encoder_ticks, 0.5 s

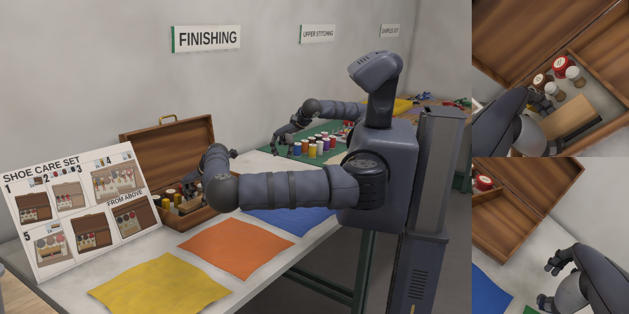R joints 101 94 -87 144 -113 85 -113, 379 -351 155, -1 0 -100, 95 -31 -1, 38, tips 15 20 124, 23 73 126, 6 73 125, -10 40 66, -21 39 59. L joints 84 22 -89 92 55 -65 55, 597 -11 64, -1 0 -100, -93 38 1, 40, tips 15 -19 124, 24 -74 126, 6 -74 126, -10 -43 56, -22 -42 51. Torso joints 599. Base. Camera 85 1201 680, 28 -90 -33, -95 -31 3
3195,3117,1062,3683,763,3014,767,38,15,20,124,23,73,126,6,73,125,-10,40,66,-21,39,59,3007,2294,1033,3092,2679,1305,2674,40,15,-19,124,24,-74,126,6,-74,126,-10,-43,56,-22,-42,51,599,0,0,2048

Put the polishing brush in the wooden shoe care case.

3196,3117,1062,3683,764,3014,767,38,15,20,124,23,73,126,6,73,125,-10,41,66,-21,39,59,3006,2295,1033,3094,2678,1304,2675,49,16,-13,124,24,-78,126,6,-77,125,-10,-43,56,-21,-41,52,599,0,0,2048
